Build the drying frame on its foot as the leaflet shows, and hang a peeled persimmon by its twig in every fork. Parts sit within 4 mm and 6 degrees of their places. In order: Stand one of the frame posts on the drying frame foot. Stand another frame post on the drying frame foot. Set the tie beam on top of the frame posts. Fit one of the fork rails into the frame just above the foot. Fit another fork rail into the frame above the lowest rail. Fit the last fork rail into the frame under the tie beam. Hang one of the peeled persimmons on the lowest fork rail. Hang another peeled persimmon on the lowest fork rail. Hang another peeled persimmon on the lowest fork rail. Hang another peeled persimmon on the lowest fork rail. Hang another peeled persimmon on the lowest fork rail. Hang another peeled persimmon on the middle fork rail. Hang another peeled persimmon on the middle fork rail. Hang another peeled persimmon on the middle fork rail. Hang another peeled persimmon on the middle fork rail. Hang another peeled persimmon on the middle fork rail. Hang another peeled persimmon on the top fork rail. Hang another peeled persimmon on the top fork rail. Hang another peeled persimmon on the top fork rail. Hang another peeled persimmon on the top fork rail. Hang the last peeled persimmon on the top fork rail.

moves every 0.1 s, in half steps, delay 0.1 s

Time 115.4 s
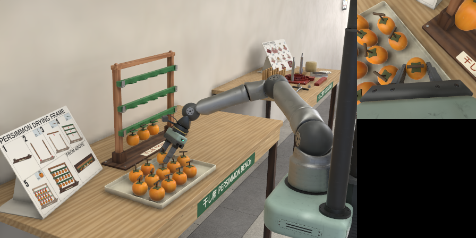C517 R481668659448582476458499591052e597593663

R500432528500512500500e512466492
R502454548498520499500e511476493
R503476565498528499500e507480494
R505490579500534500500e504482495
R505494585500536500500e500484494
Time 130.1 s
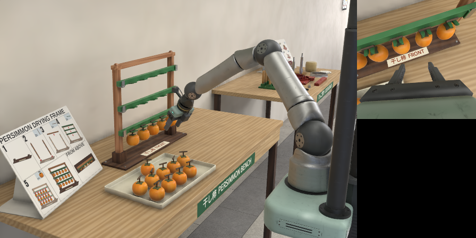C517 R490650702460582542572500569061e580554639

R481512395500524500500e437462417
R479514396498524499500
R476514399499524497500
R471514400501524498500
R468514396500524500500
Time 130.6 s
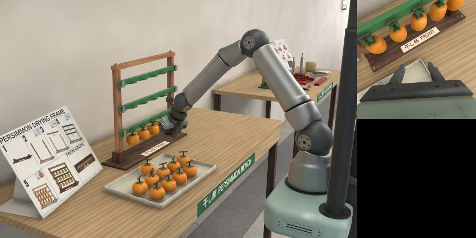C517 R485653674471582549586500551061e564545617

R465514399500524500500
R465514399500524500500e456514464
R464514401500524500500
R463514405498524499500
R465514410498522499500
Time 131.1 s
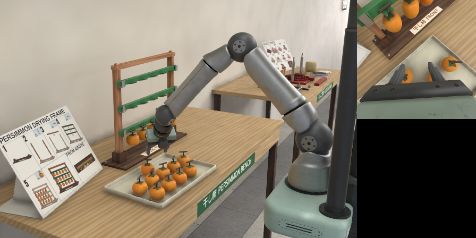C517 R475657646482582555595500530061e551547605

R476510433500516500500
R486506458500508500500
R492502480500504500500
hold
hold
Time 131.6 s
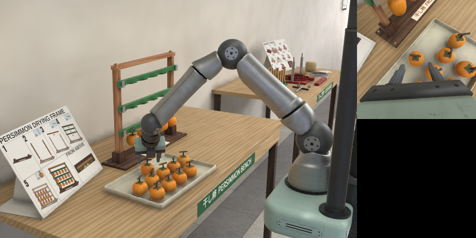C517 R469659630490582556598500517061e543551598

hold
hold
R497520514
R494540528
R492556538
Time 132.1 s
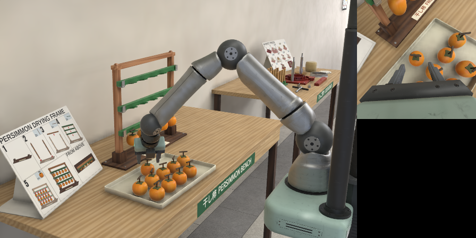C517 R469660631490582556598500517061e542552598

R494556540500498500500
R493544530e483532522
R496524518500500500497
R499510508500500500496
R500504504
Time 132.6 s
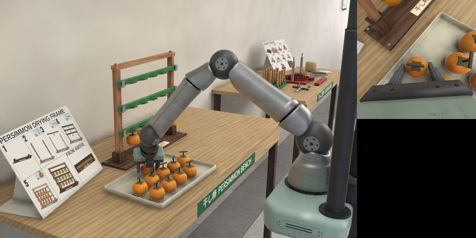C517 R467673640490582556598500518057e537561603

R499502502500500500497
R500500500
R501500498500500500497
hold
R500500500
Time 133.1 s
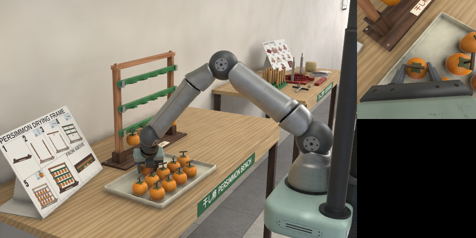C517 R467673640490582556598500518053e537561603

R500500500500500500497
hold
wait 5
R500486500
R500468500
R499442502500498500500
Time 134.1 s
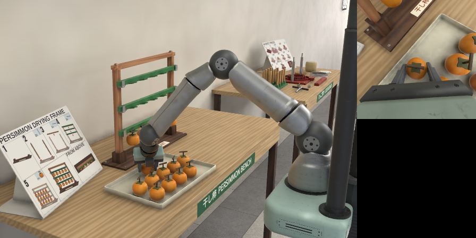C517 R467671640490582556598500518051e537560603

R499424504500496500500
R496424511500490500500
R492436522500482500500
R488450532500474500500
R487460536500468500500e536482528
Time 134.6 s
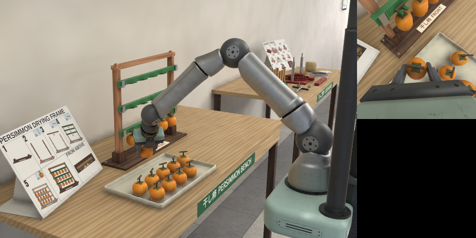C517 R466653644484582555596500528051e546551603

R485466539500464500500e537484533
R487466540500464500500e535486532
R486466537500466500500e535490532
R486466537499466502500e535496537
R486466537499464502500
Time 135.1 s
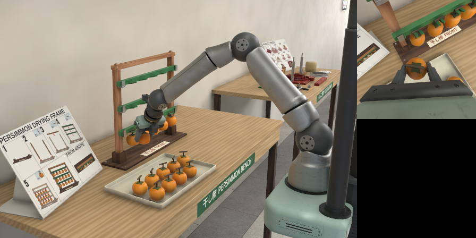C517 R462643654467582546581499558051e556547612

R488466538500464500500
R488468538500464500500
R488468538500464500500
R487464536500466500500
R487466536499466502500
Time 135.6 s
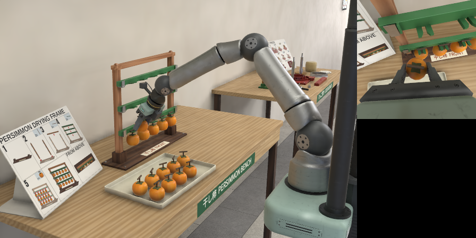C517 R459634665453582532557500582051e566549625

R489468534499466502500
R490470533502468501500
R492478522502478501500
R495488513500486500500
R500494506
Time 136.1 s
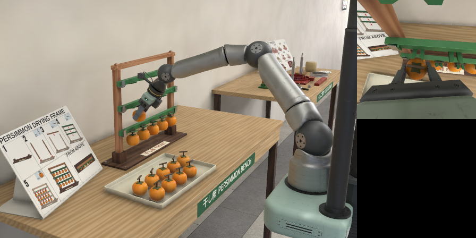C517 R456626673446582519532500595051e573558639

R499498502
hold
hold
R489502507
R479504511
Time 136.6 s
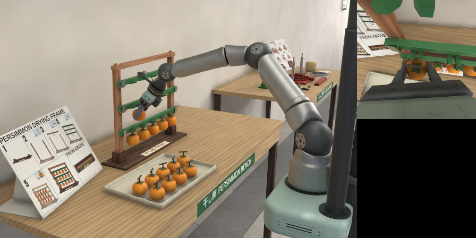C517 R456626673446582518532500595051e573559639

R474508514500498500500
R473506516
R474504514502500501500
R479506511
R486506508
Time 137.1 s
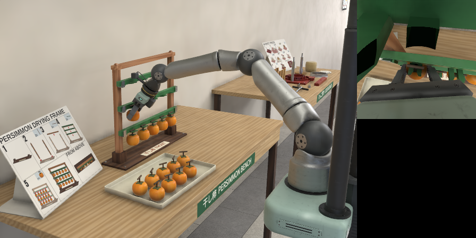C517 R448628677446582518531499595051e565566640

R496508505
hold
hold
hold
R500500500500500500511
hold
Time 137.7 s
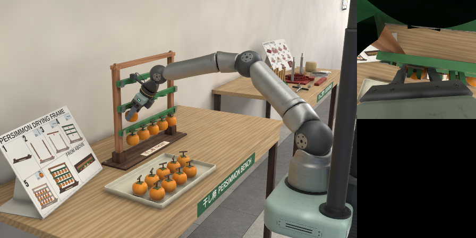C517 R448629678446582519531499595051e565566641

hold
hold
hold
hold
R512482496e514490503
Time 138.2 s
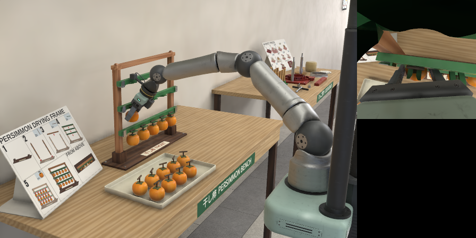C517 R448629678446582519531499595062e565566641

R527464491e530474499
R542460486498508499500e538456489
R548472480498516499500
R551500478498524499500
R551528478499534497500
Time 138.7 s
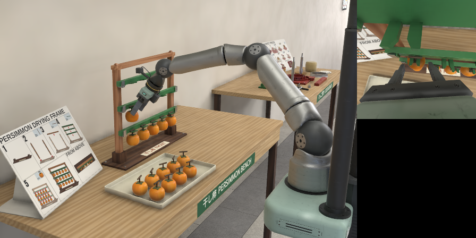C517 R457622674447582523539500592062e574554636

R549542478497538497500
R550542476497538497500
R553540479497536497500
R551540476498536499500
R551540476498538499500e487476455
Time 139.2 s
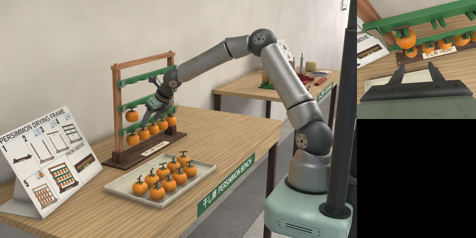C517 R470632668458584536566501575062e573544624

R550540476497538497500
R551542476497538497500
R552540475498538499500
R552540475498538499500
R551540476497538497500
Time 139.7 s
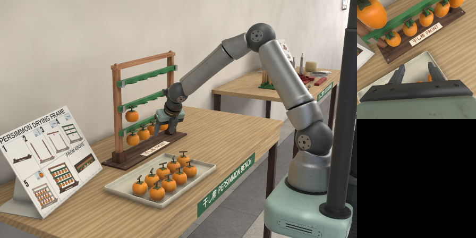C517 R484643662474585546588501547062e568539612

R552542475497538497500
R550542474497538497500e485504490
R548538473498536499500e485506494
R547536477498534499500
R535526481499526497500
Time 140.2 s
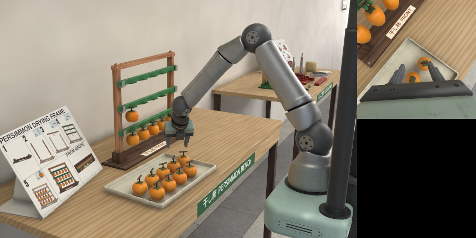C517 R498654655493586550599501513062e564539608

R521518489499516497500
R510508495
hold
hold
hold
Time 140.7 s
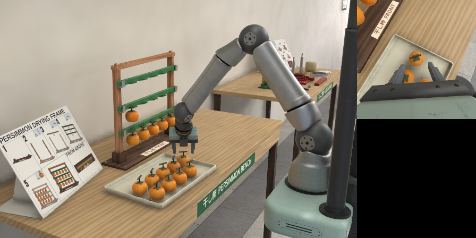C517 R504658652500586550600500500062e562540607

R500522511
R500544523
R498558533
R498560535499500502500
R499546525
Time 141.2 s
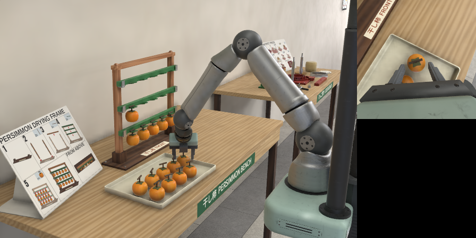C517 R504668658500587550600500500062e557545611

R501526513500500500497
R500510506500500500496
R499504504500500500497
hold
R500500500500500500497
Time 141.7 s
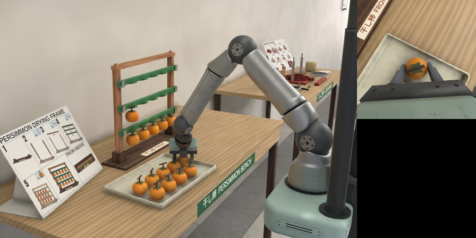C517 R503673661500587550600500499056e554550614

hold
R500502500500500500497
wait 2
R500486500500500500497
R500468500
R499440502500498500500
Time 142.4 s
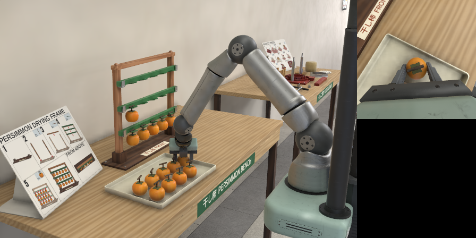C517 R503672661500587550600500499051e554549614

R494420504500496500500e548462492
R482418515500488500500
R468430529500480500500
R454444536500472500500
R448452543500466500500
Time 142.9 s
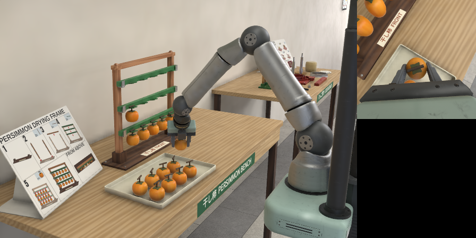C517 R499653664496587550600500509051e565541612

R445456546500464500500
R443456545500464500500
R443454543500462500500
R445454544500462500500e517522547
R445454544500464500500
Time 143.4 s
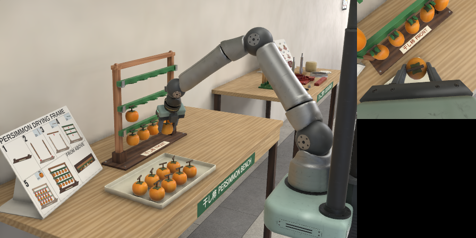C517 R483639677478587544589500545051e570545623

R445456544501464503500
R447458540501464503500
R454462538500468500500
R464472529500476500500
R477482517502486501500
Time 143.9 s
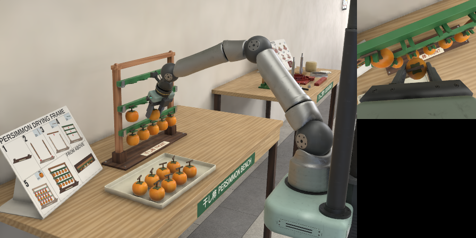C517 R470629688466587536572500569051e570553633

R491490507502494501500
hold
hold
hold
R489502507
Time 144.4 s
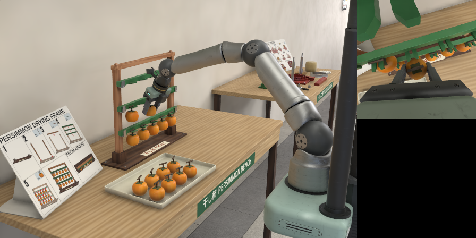C517 R467626690463587534568500574051e569556635

R479504511499500502500
R471506515
R471504515
R475506514
R481506512
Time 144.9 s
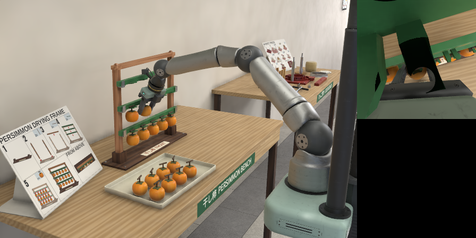C517 R461627693463587533568501574051e564561636

R489506507
R495506502
hold
hold
hold
R501500498500498500511
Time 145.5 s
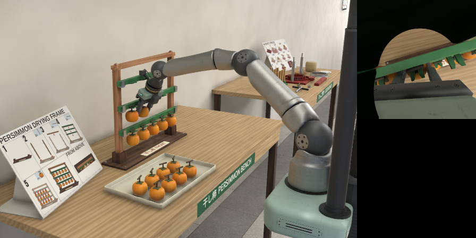C517 R459629695463586534568500574051e561564637

hold
R500500500
hold
hold
hold
R507484492e513490500
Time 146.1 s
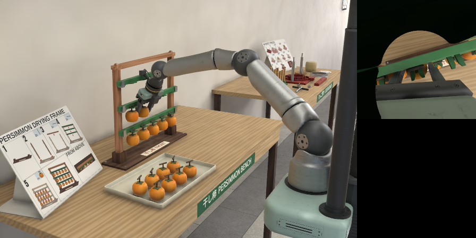C517 R459629695462586533567500574062e562564637

R516466485
R531460473502498501500
R541470460502494501500
R547502447501486503500
R551538438499480502500
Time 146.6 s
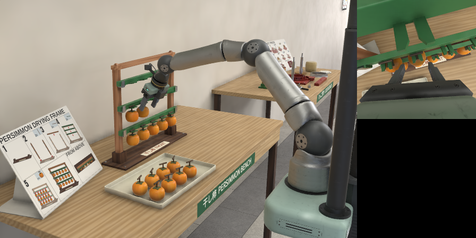C517 R467623685460585532563500578062e573552634

R552554434499480502500
R552554434501480503500e550470491
R554556435501478503500
R554558435501478503500
R553556432501478503500
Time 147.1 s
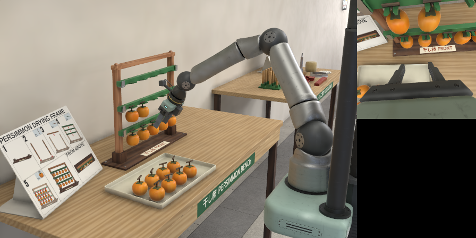C517 R481636669452584525548500588062e584545631

R552556434499478502500
R554556435499478502500
R554556435501478503500
R550554435501480503500
R545550442499482502500
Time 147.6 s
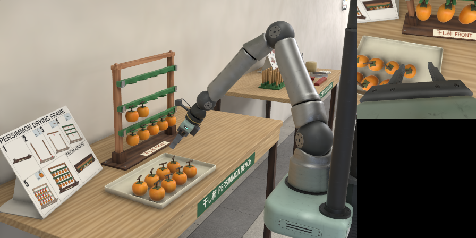C517 R497653649445582515527500596062e586537621

R535536458500486500500
R522522474502492501500
R509510486
hold
hold
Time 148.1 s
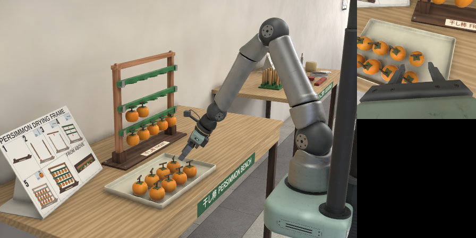C517 R502659642443582512520500598062e580535615

hold
R486520503
R473542505499498497500
R462556505
R460558509
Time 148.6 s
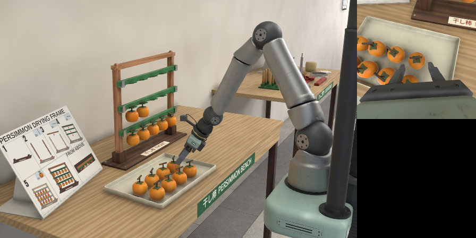C517 R497667643444582510519500598062e572540618

R468544505
R483524504500500500497
R493508502
R496504500500500500497
hold
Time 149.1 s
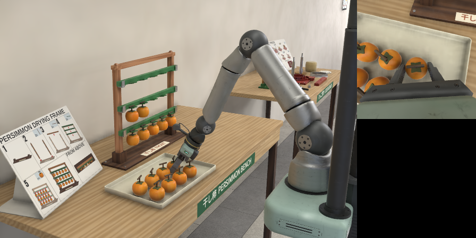C517 R492673644444582510519500598056e564546619

R502500501500500500497
hold
hold
R500500500500502500497
hold
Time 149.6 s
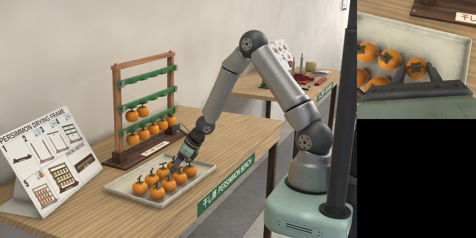C517 R492673644444582511519500598053e564546619

hold
R500486500
R500466500500498500497
R499440502500500500508
R497422509
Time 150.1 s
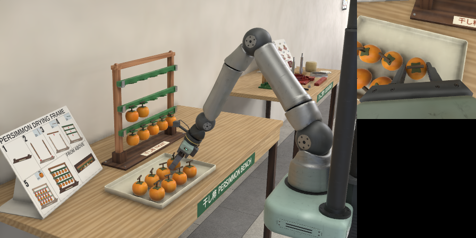C517 R492668644445583511519500598052e567544619

R491422531500504500508
R487430559499508502500
R480440578499512502500
R477450590499514502500e542534554
R474456593500514500500e524536545
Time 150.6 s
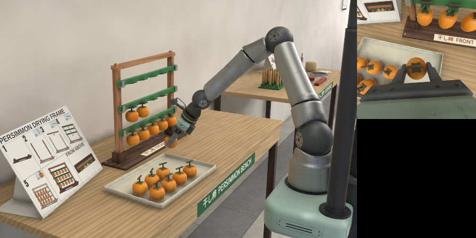C517 R489649658445582515527500596052e589544631

R475456595502514501500e510532536
R476454593502516501500e502528529
R476454593501516503500e493528525
R476456593501514503500
R477456592500514500500
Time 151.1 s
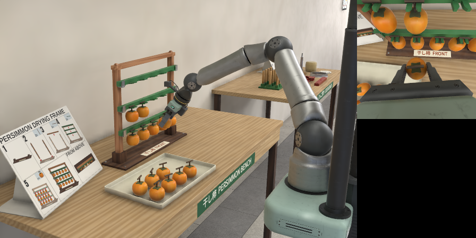C517 R482637684447582523540500592052e592553642

R477458590500514500500
R478460582502514501500
R484470560502510501500
R491482537502506501500
R497492518
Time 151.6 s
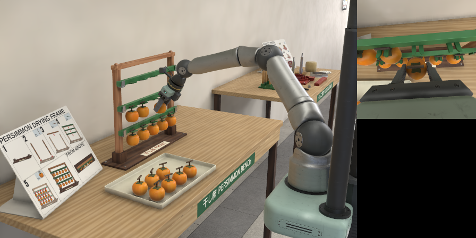C517 R477627705450582528550500587052e585562647

hold
R500498500
hold
R497500501
R490502505
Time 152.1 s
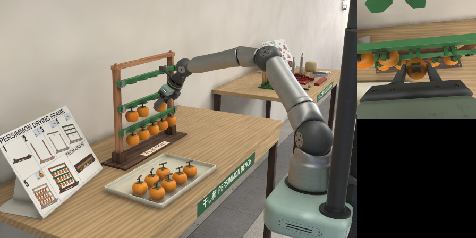C517 R477626707451582529550500586052e584563647

R479504511
R472504513498500499500
R471504515
R475506514
R480506514
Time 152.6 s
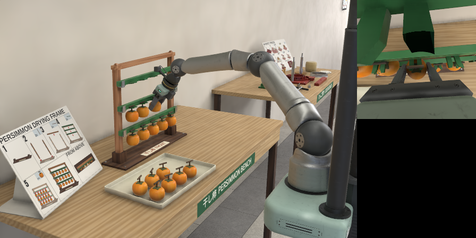C517 R470627710451582528550501586052e578568648

R488506508
R495506502
hold
hold
hold
R500500500500500500510
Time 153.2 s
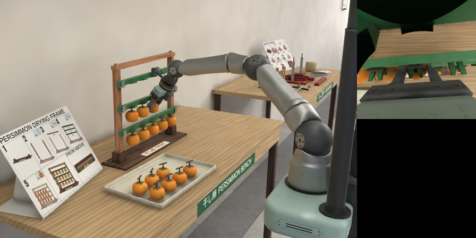C517 R468629711451582528550501586052e574571649

hold
hold
hold
hold
hold
R511484493
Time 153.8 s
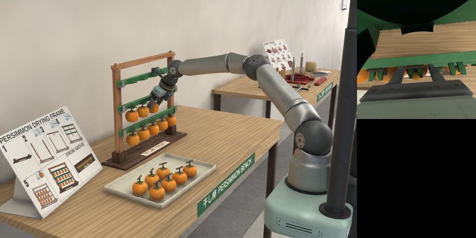C517 R468629711451582528550501586062e574571649

R521466484e527472495
R529458468e538456489
R531466450e543444477
R525488426500502500500e535438468
R515516409500504500500e523442462
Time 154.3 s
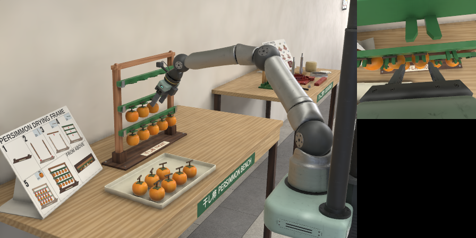C517 R475621702451582529551500586062e582562646

R508530403501504498500
R508532403
R508530403500504500500
R510532404
R509532401498504499500
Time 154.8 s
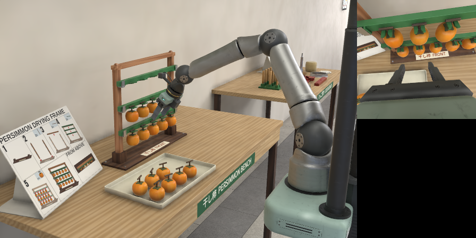C517 R477630673452582531554500584062e583543628

R511532402498504499500e482462440
R509530401500504500500e478466438
R509532401500504500500
R508532403
R510532404500504500500
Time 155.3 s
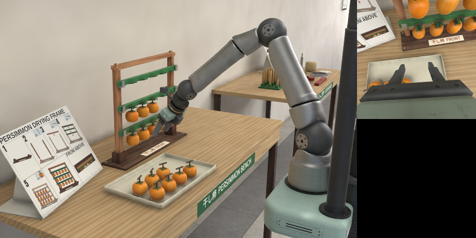C517 R480638648453582533557500582062e578535614

R510532404
R509532401499504497500
R510532404499506497500e479498464
R508532403500506500500e479500471
R509530401e476504472
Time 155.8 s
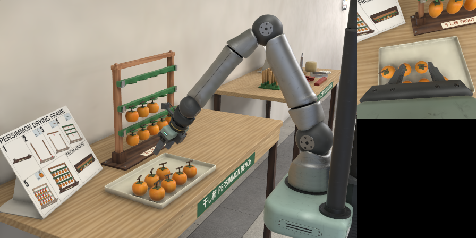C517 R482646621455582534560500580062e571532598

R509532401500504500500
R511532402500504500500
R510532404500504500500
R509530407500504500500
R509528414500504500500
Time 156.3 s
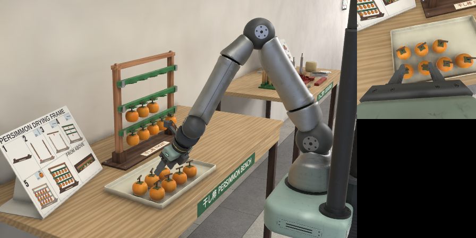C517 R485655594455582536563500578062e563534591

R507520436
R504512461
R500506483
hold
hold
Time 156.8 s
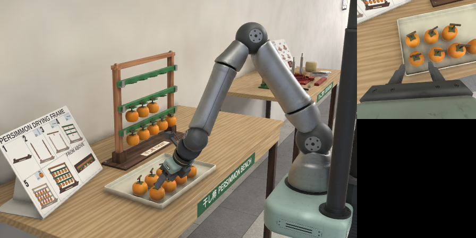C517 R486659581456582537564500577062e556537586

hold
R490520509
R479540518498502499500
R471554526
R469556525
R478544519
